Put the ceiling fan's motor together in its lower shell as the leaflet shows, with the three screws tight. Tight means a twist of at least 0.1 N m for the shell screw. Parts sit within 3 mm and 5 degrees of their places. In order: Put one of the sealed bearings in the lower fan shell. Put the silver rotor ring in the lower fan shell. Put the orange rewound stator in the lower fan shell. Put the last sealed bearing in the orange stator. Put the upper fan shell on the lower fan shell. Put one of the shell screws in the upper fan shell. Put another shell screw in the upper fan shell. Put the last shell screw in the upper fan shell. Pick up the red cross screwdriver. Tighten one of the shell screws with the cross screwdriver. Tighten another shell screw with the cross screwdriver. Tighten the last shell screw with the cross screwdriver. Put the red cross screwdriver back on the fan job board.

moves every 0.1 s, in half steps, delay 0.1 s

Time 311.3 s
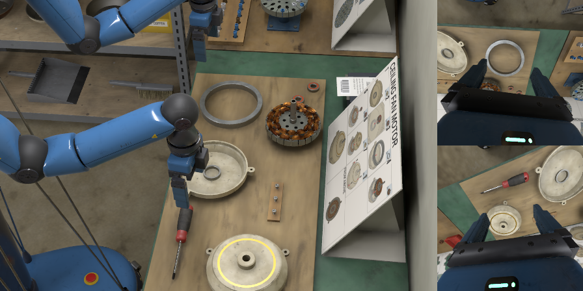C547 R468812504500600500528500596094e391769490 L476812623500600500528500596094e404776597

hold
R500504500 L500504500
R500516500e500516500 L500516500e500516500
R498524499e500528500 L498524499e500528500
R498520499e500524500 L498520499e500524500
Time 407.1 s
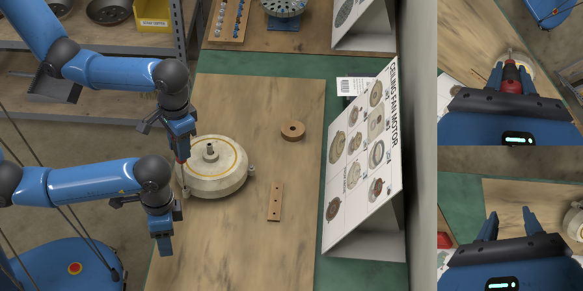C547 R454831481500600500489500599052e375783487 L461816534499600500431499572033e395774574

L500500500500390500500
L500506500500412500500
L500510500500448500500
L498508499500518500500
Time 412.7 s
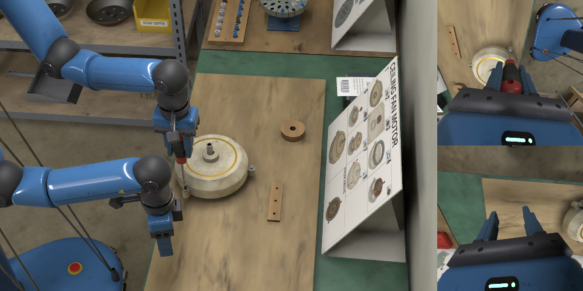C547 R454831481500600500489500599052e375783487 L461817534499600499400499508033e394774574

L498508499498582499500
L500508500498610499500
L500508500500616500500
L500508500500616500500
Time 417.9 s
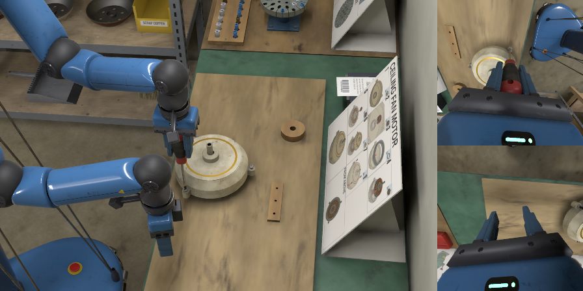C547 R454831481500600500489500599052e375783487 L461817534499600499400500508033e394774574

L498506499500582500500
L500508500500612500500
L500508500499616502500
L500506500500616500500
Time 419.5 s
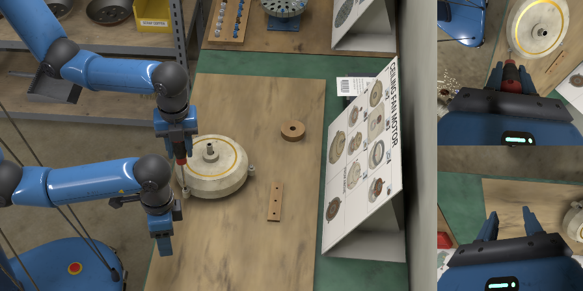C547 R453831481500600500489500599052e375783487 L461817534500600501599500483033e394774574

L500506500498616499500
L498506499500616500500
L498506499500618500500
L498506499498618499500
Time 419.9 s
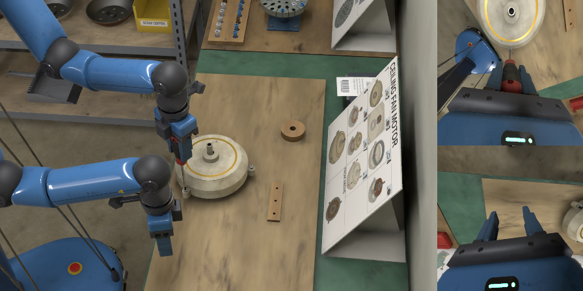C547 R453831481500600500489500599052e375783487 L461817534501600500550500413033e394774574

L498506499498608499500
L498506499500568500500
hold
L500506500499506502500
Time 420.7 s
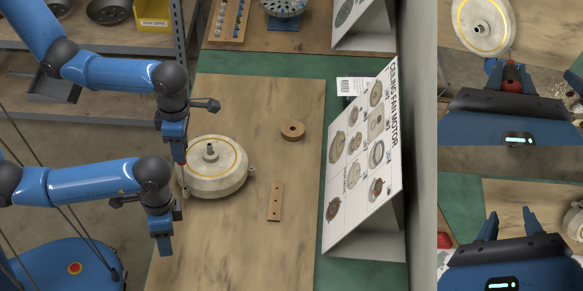C547 R453831481500600500489500599052e375783487 L461817534501600499487500401033e394775574

L500494500499482502500
L500496500499418502500
L498498499500390500500
L498498499500386500500
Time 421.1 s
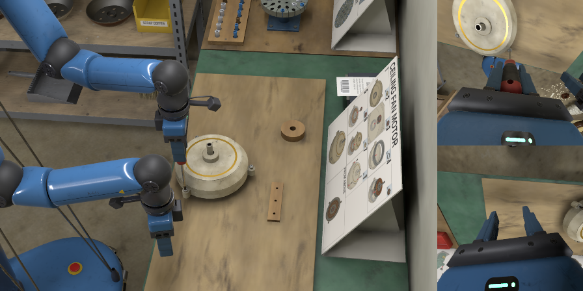C547 R454831481500600500489500599052e375783487 L461816534500600499517499401033e394774574

L500498500500388500500
L500498500502386501500
L500500500501386502500
L500500500499386502500
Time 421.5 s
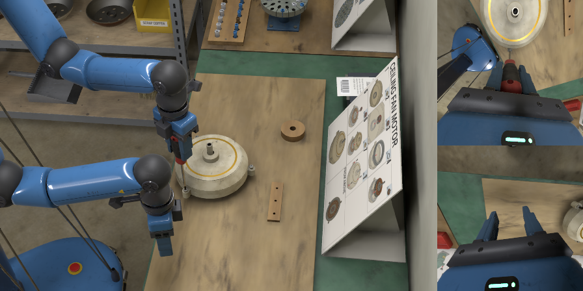C547 R454831481500600500489500599052e375783487 L461816534500600500587500450033e394774574

L499498502500386500500
L498498501500386500500
L498500499500386500500
L500500500501386502500
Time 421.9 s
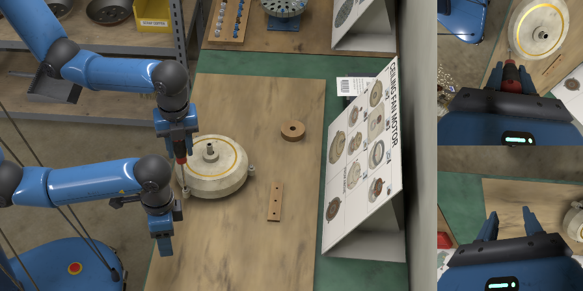C547 R454831481500600500489500599052e375783487 L461816534500600500594500535033e394774574

L500498500501386502500
L500500500500390500500
L500506500500414500500
L498510499500440500500
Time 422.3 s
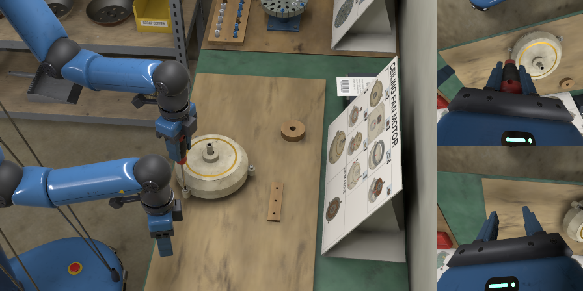C547 R454831481500600500489500599052e375783487 L461817534499600500537500593033e395774574

L498508499500468500500
hold
hold
hold
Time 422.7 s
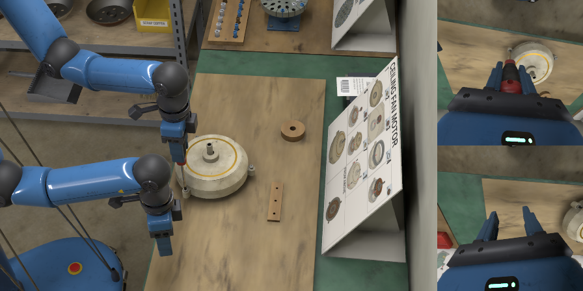C547 R453831481500600500489500599052e375783487 L461817534500600500517500599033e394774574

L500508500499524502500
L499508502500546500500
L498508501498552499500
L500508500500554500500
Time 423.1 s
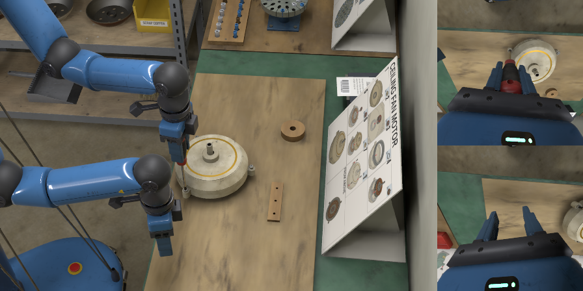C547 R453831481500600500489500599052e375783487 L461817534499600500538500593033e394774574

L500508500500554500500
L500508500500554500500
L500508500500554500500
L500508500500554500500
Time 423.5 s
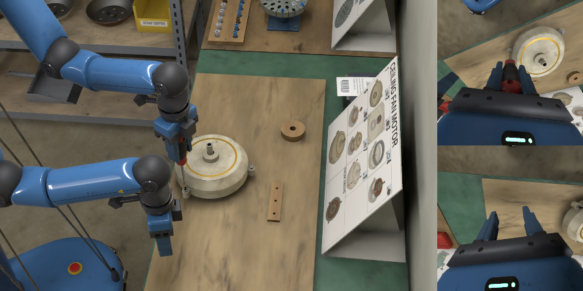C547 R453831481500600500489500599052e375783487 L461817534500600501571500571033e395774574

L499508502498556499500
L499508502498556499500
L500508500500554500500
L498508499500554500500
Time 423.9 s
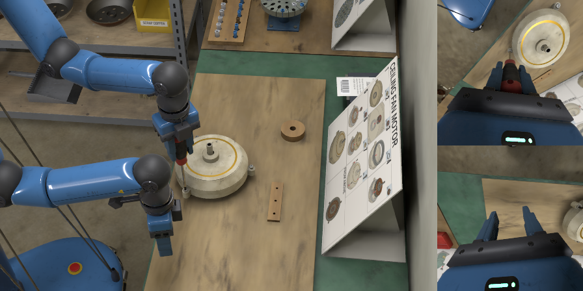C547 R453831481500600500489500599052e375783487 L461817534500600500593500537033e394774574

L498508499500556500500
L500508500500554500500
L500508500500542500500
L500508500500530500500
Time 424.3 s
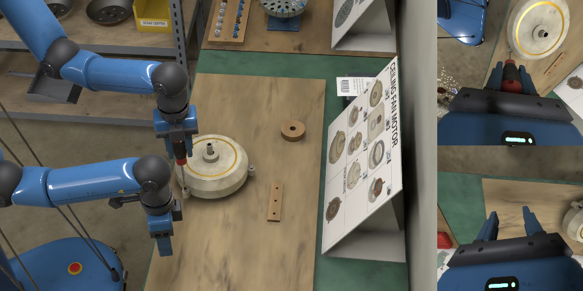C547 R453831481500600500489500599052e375783487 L461817534500600501600500501033e394774574

L500508500500524500500
L502500501500498500500
hold
hold
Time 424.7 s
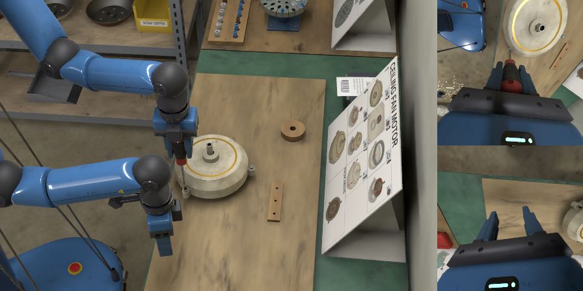C547 R453831481500600500489500599052e375783487 L461817534500600501600500496033e394774574

L500500500
hold
hold
L500494500
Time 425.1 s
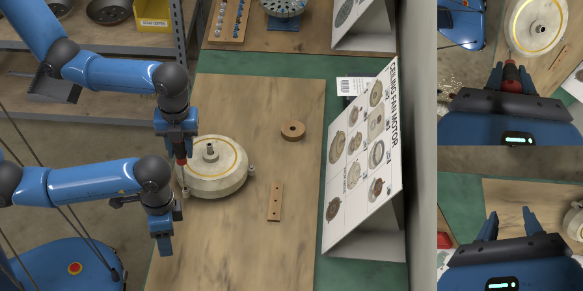C547 R454831481500600500489500599052e375783487 L461817534500600501600500496033e394774574

L498486499501492498500
L501484496501456498500
L504486491500420500500
L513490483500404500500
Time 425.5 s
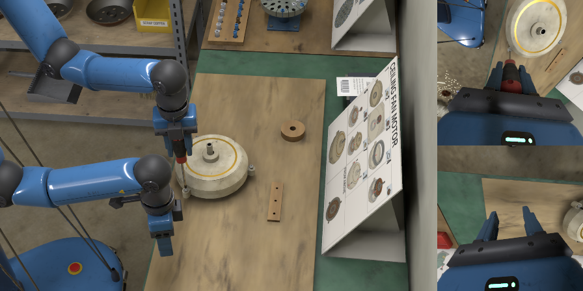C547 R454831481500600500489500599052e375783487 L462815533501600501598499519033e395774573

L522494479498402499500
L531496477498402499500
L541496478500402500500
L551498480500400500500
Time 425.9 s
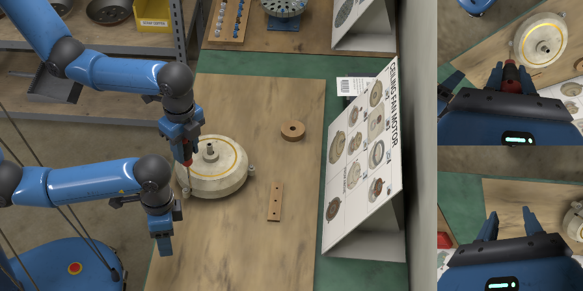C547 R454831481500600500489500599052e375783487 L467814528500600501558499581033e402768568

L557498486498400499500
L564496494498402499500
L567496503498402499500
L569498514498402499500
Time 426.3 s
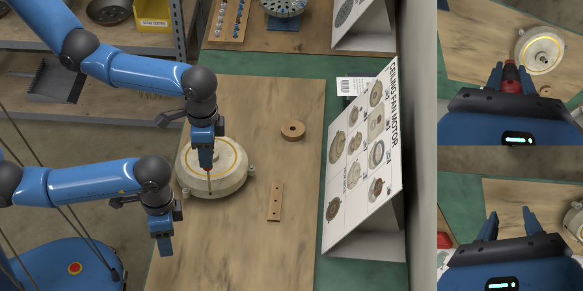C547 R454831481500600500489500599052e375783487 L481813526499600501486499599033e413758565

L566498525498402499500
L561496535501400498500
L555498541501400498500
L545498549500402500500
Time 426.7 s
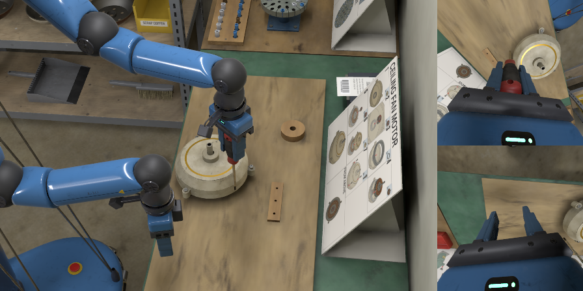C547 R454831481500600500489500599052e375783487 L495813532500600500421500561033e424747566

L536498551498402499500
L526500550499402498500
L516500548500402500500
L508500541500402500500
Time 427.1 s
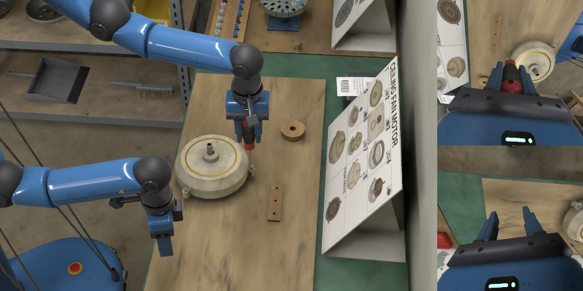C547 R454831481500600500489500599052e375783487 L502814543500600499400500490033e428744571

L502500533500402500500
L496502524500400500500
L495500513500408500500
L496500507500444500500
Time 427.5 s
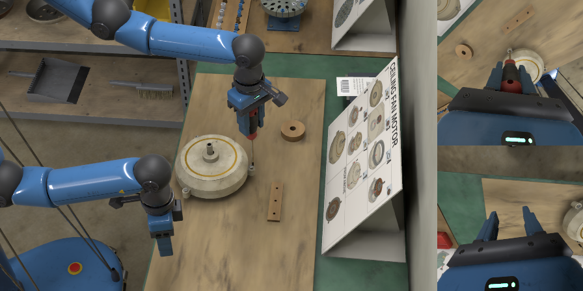C547 R454831481500600500489500599052e375783487 L503814549501600499435500424033e426748574

hold
hold
L500498500500500500500
hold
L498498499
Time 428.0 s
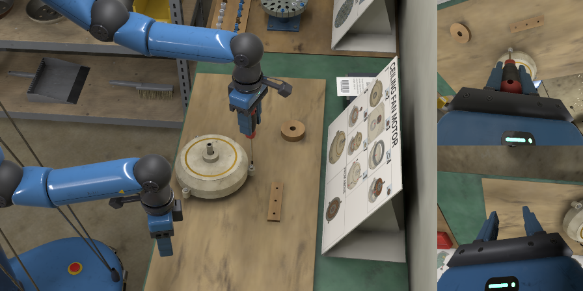C547 R454831481500600500489500599052e375783487 L503814550501600499448500415033e426749575

L496500499
L492504498
L494504498
L498504499
